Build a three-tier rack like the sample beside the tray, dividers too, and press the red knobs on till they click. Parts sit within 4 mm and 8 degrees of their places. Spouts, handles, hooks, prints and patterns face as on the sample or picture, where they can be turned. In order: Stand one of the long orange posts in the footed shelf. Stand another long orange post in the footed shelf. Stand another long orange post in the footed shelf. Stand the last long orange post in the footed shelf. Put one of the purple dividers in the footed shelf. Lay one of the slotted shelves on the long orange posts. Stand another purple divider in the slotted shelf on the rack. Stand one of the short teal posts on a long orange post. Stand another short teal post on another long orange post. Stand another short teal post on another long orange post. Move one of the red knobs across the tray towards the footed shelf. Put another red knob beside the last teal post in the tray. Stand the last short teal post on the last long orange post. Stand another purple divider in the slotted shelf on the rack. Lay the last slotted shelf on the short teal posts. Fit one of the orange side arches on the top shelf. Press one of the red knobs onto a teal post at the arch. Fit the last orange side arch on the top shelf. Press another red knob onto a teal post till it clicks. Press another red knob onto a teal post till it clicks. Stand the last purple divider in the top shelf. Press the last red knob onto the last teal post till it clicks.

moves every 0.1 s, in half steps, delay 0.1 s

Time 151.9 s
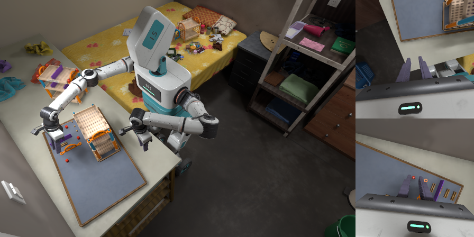C553 R336766387480595476422500563027e379703472 L463741382500600500440500580027e537673371

R505592503
R505574503498500501500
R504554501
R502534501
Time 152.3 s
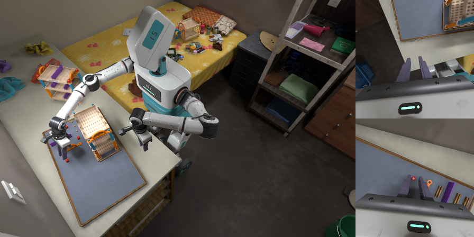C553 R336786387480595475422500563027e377713473 L463741382500600500440500580027e537673371

R502516499
hold
hold
hold
